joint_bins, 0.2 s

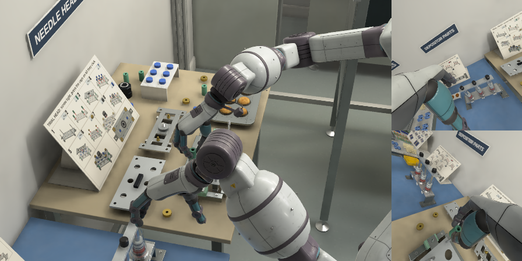R joints 65 38 -58 108 41 -75 40, 708 -69 181, 2 0 -100, 94 33 2, 12, tips 21 42 153, 33 73 154, 9 76 154. L joints 56 39 -12 104 40 -102 18, 728 367 361, 0 0 -100, -100 0 0, 119, tips 21 14 152, 30 -130 154, 6 -130 154. Torso joints 554. Base. Camera 586 1236 1349, 7 -77 -64, -100 -7 -3

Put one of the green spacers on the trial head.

132 130 131 122 137 129 118 0 129 130 128 128 128 128 128 127 128 128 128 128 128 128 128 128 255 128 128 128 128 128 128 128 128 128 128 128 128 128
